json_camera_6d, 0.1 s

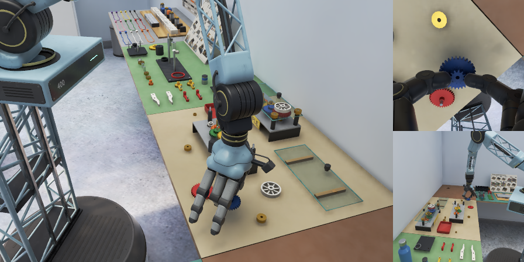R 82 172 839, -2 86 51, -58 40 -71, 19, tips 0 -24 158, 30 111 168, 0 19 160, -30 112 167. Base. Camera 666, 0 -84 -54
{"arm": {"position": [0.082, 0.172, 0.839], "rotation": [0.817, 0.307, -0.488, -0.576, 0.403, -0.712], "gripper": 0.019, "thumb": [0.000, -0.024, 0.158], "index": [0.030, 0.111, 0.168], "middle": [0.000, 0.019, 0.160], "ring": [-0.030, 0.112, 0.167]}, "base": [0.000, 0.000, 0.000]}

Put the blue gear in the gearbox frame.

{"arm": {"position": [0.084, 0.113, 0.849], "rotation": [0.807, 0.321, -0.496, -0.590, 0.392, -0.706], "gripper": 0.005, "thumb": [0.000, -0.018, 0.155], "index": [0.030, 0.104, 0.172], "middle": [0.000, 0.009, 0.156], "ring": [-0.030, 0.106, 0.171]}, "base": [0.000, 0.000, 0.000]}
